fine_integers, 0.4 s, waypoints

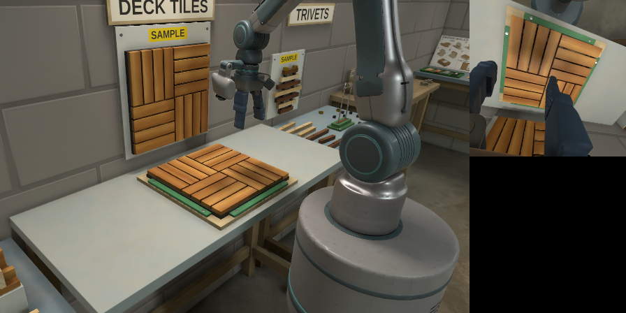R 450 -47 203, 0 8 -100, 0 100 8, 80. Base. Camera -194 740 582, 58 -69 -43, -75 -66 5
45028,-4693,20259,9,31352,1322,8034,0,0,0

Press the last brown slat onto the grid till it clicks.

done
